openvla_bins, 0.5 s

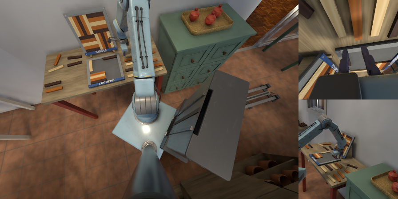R -211 -393 810, -16 40 90, 32 89 -34, 30. Camera 686, 0 -37 -93

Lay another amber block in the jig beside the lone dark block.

159 140 153 136 152 115 106
